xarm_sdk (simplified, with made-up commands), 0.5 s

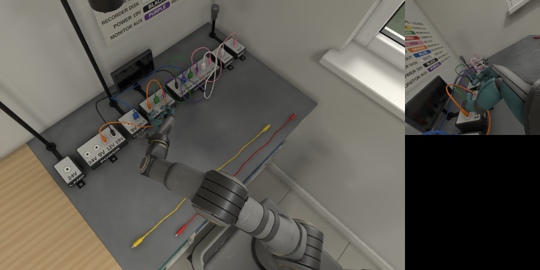R 624 -31 918, 96 -21 -18, -22 -98 -2, 12, tips 15 22 90, 14 57 91, 6 37 62. Base. Camera 213 205 1655, 29 -34 -90, -70 -72 5
arm.set_servo_cartesian([624.1, -30.7, 918.5, -174.8, -79.8, -17.8])
arm.set_gripper_position(129)
arm.move_thumb(14.5, 22.1, 90.5)
arm.move_index(14.5, 56.8, 91.4)
arm.move_middle(5.6, 37.0, 62.0)
base.move(0.0, 0.0, 0.0)

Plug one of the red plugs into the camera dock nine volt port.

arm.set_servo_cartesian([539.3, -106.4, 940.8, -209.1, -63.5, 27.9])
arm.move_thumb(13.7, 21.7, 90.5)
arm.move_index(14.0, 56.3, 91.2)
arm.move_middle(5.7, 37.0, 61.4)
base.move(0.0, 0.2, 0.0)
